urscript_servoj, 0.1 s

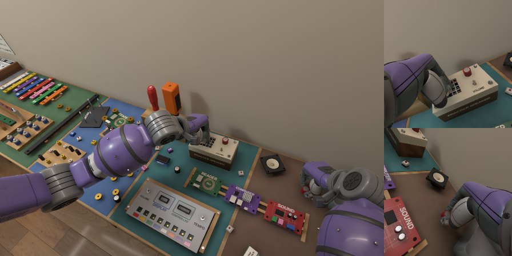R joints 51 30 -5 72 51 -70 -38, 575 -318 24, 0 0 -100, 86 52 0, 5, tips 17 32 125, 16 60 125, 7 45 62, -10 43 56. L joints 56 12 -40 92 7 -68 48, 590 2 77, 16 -23 -96, -99 -3 -15, 0, tips 21 -44 81, 17 -47 124, 6 -44 75, -10 -40 67. Torso joints 456. Base. Camera 182 -198 630, 58 36 -74, 45 -89 -7
servoj([0.8915, 0.5262, -0.0907, 1.2581, 0.8967, -1.2195, -0.6614]) # right
rq_move(241) # right
set_thumb([0.017, 0.032, 0.125]) # right
set_index([0.016, 0.060, 0.125]) # right
set_middle([0.007, 0.045, 0.062]) # right
set_ring([-0.010, 0.043, 0.056]) # right
servoj([0.9718, 0.2007, -0.6987, 1.6091, 0.1226, -1.1857, 0.8446]) # left
rq_move(255) # left
set_thumb([0.021, -0.044, 0.081]) # left
set_index([0.017, -0.047, 0.124]) # left
set_middle([0.006, -0.044, 0.075]) # left
set_ring([-0.010, -0.040, 0.067]) # left
set_torso([0.456])
set_base([0.000, 0.000, 0.0000])

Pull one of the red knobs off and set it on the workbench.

servoj([0.8949, 0.5180, -0.0956, 1.2337, 0.8935, -1.2009, -0.6770]) # right
rq_move(255) # right
set_thumb([0.019, 0.051, 0.118]) # right
set_index([0.019, 0.042, 0.118]) # right
set_middle([0.007, 0.045, 0.063]) # right
servoj([0.9637, 0.1954, -0.7069, 1.5700, 0.1228, -1.1670, 0.8433]) # left
set_index([0.016, -0.054, 0.126]) # left
set_ring([-0.009, -0.039, 0.067]) # left
set_torso([0.455])
set_base([0.000, 0.000, 0.0002])
